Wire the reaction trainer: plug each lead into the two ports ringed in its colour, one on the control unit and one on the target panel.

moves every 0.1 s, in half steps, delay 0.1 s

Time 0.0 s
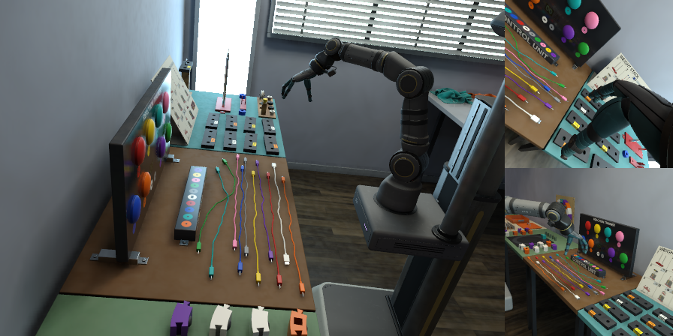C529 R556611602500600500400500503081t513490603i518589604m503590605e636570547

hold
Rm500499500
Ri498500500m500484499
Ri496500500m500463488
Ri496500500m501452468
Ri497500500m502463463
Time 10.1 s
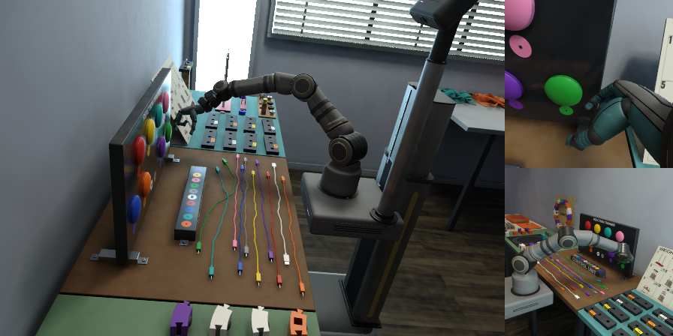C529 R457648585484576437403499524032t513505605i513563606m505536563e563594588

R613466503t500511500i500493499
R606468501t500511500i500494500
R587472500t500511500i500495500
R561480499t500503499i500496499
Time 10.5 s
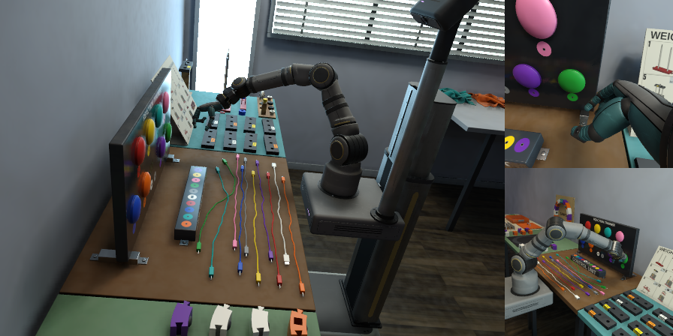C529 R474643585484576438403499524017t513517605i513558605m505536562e577584586

R535488498t501519495i503479493m500500498
Rt500502500i500499500m500501500
Rt501513497i502489497m500500499
Rt499495502i498510503m500500501
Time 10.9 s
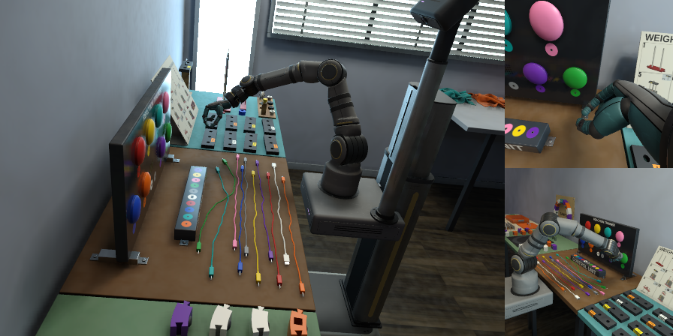C529 R478642585485576437403500524004t513527603i514549604m505537562e580581584

hold
hold
R501502494502496498500
R511514461507478497500
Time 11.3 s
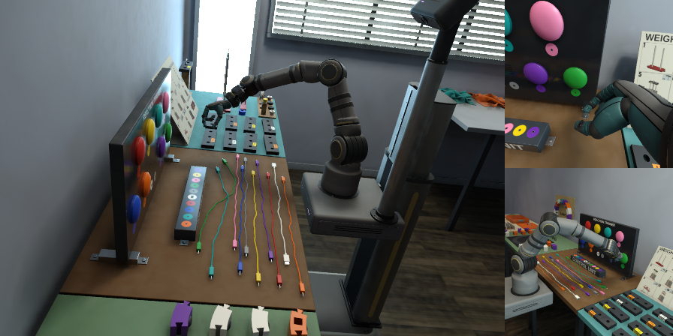C529 R478642585485577437403500523010t512523604i513556605m505536562e580581584

R537536401520442493500
R581562328532390490500
R641584274543336486500
R709594262548284484500
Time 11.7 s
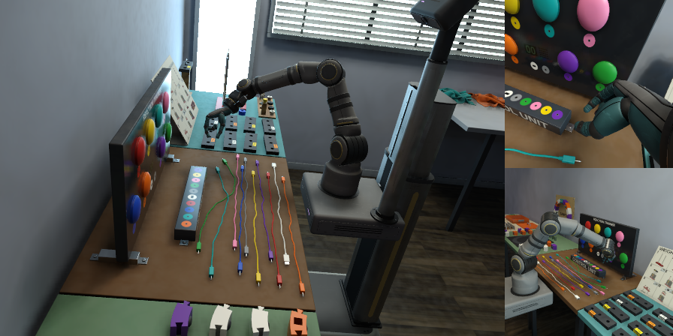C529 R488650565515585449402504479011t512523604i513556605m505536562e577581582

R767590297544244482500
R793566369533218476500e455492437
R777532452521212461500e458492429
R726494519516224446500e464492428
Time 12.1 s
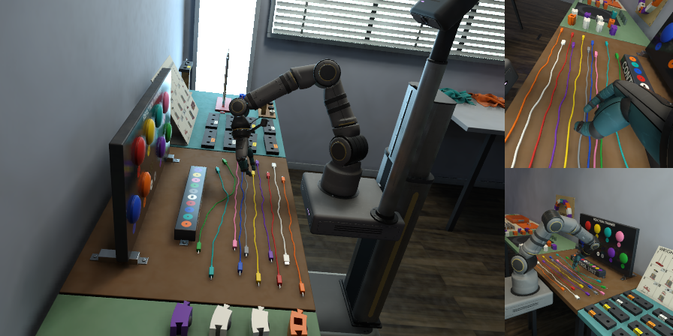C529 R531662540547585523504524403011t512523604i513556605m505536562e571579573

R659464556516254434500e472494434
R594446564519296430500e478496443
R545444553521344439500e484498454
R518454536519396455500e490500468
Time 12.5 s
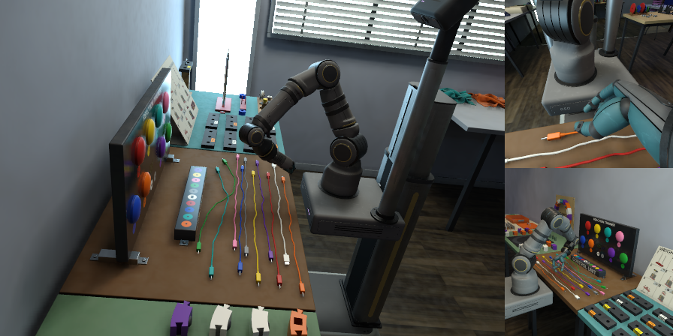C529 R551656550512569571596511473011t512523604i513556605m505536562e568578564

R505470519513440474500
hold
R499494504503490494500
hold
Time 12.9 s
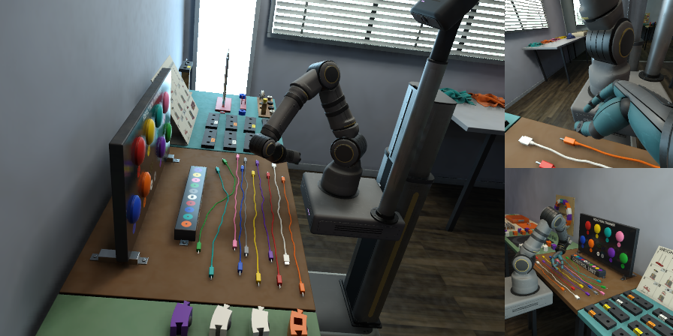C529 R551652553501564576600501499011t512523604i513556605m505536562e568578561

hold
hold
R500520502
R500542502
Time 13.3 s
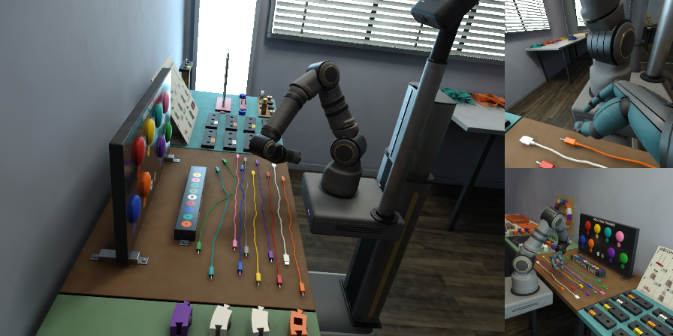C529 R551652553501564577600500499011t512523604i513556605m505536562e567578561

R498572502
R498590502500502500500
R498588502
R500572502
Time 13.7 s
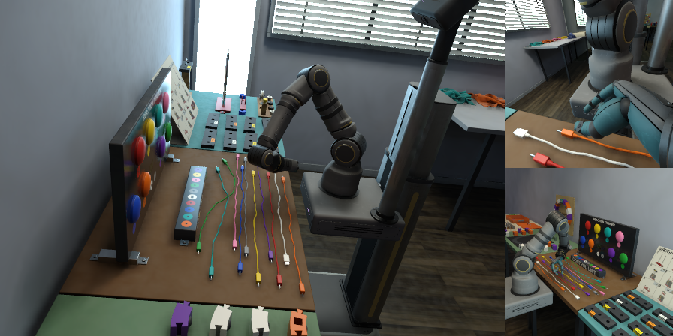C529 R551664553502564577600500498011t512523604i513556605m505536562e558585562

R500546502
hold
R500508500
hold
